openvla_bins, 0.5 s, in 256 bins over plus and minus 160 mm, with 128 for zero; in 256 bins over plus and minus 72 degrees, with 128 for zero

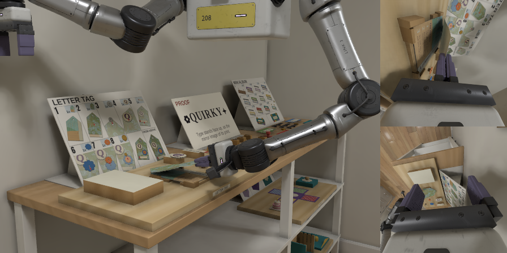R -447 -192 995, 0 99 17, -82 -9 56, 94. L 33 103 1154, -80 15 58, -21 -98 -3, 0. Base. Camera 384, 0 -99 -17

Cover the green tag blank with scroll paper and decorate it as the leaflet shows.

128 128 128 128 128 128 255 130 148 129 120 130 117 1 128 128 128
